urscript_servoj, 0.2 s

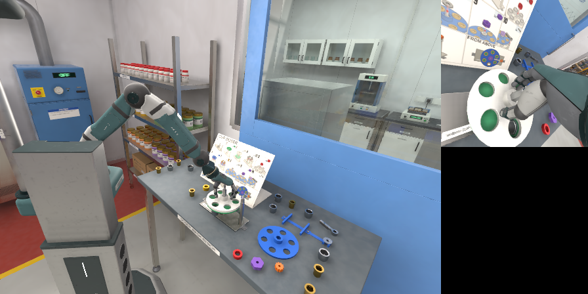R joints 94 37 106 0 1, 32 -590 103, 1 0 -100, -8 -100 0, 57, tips 15 11 124, 22 84 125, 4 83 125. Torso joints 718. Base. Camera -800 -455 729, 91 -12 -40, -11 -99 5
servoj([1.6449, 0.6400, 1.8510, 0.0055, 0.0092])
rq_move(102)
set_thumb([0.015, 0.011, 0.124])
set_index([0.022, 0.084, 0.125])
set_middle([0.004, 0.083, 0.125])
set_torso([0.718])
set_base([0.000, 0.000, 0.0000])

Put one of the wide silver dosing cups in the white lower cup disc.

servoj([1.6448, 0.6393, 1.8505, 0.0069, 0.0093])
rq_move(104)
set_thumb([0.015, 0.010, 0.124])
set_middle([0.005, 0.083, 0.125])
set_base([0.000, 0.000, -0.0002])
